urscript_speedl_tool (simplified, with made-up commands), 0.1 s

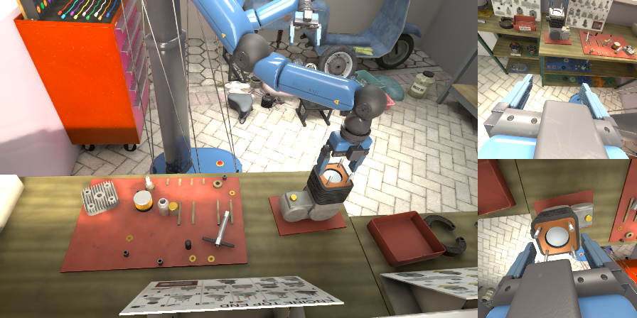R 323 577 533, 1 100 1, -98 1 -18, 91. L 301 487 1114, -3 54 -84, -100 0 4, 94. Base. Camera 803, 6 72 69, 100 -8 0

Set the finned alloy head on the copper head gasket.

right: speedl(in_tool([0.004, 0.090, -0.095, 0.01, 0.01, 0.26]), a=5)
right: rq_move(7)
left: speedl(in_tool([0.000, 0.000, 0.000, 0.00, 0.00, 0.00]), a=5)
left: rq_move(0)
set_base([0.000, 0.000, 0.00])
